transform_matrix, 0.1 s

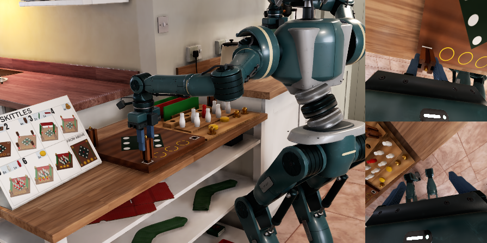R 389 -150 1049, 0 0 -100, 0 -100 0, 110. L 107 608 815, 1 0 -100, 44 -90 0, 32. Base. Camera -1104 1080 1295, 85 -43 -30, -46 -89 -4
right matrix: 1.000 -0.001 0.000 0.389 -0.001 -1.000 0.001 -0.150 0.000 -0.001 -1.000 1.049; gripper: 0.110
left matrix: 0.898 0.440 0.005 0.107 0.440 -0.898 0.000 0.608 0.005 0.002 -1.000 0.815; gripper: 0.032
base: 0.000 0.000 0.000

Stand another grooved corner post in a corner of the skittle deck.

right matrix: 1.000 -0.001 0.000 0.389 -0.001 -1.000 0.000 -0.150 0.000 0.000 -1.000 1.048
left matrix: 0.898 0.440 0.002 0.107 0.440 -0.898 -0.001 0.608 0.002 0.002 -1.000 0.811; gripper: 0.021
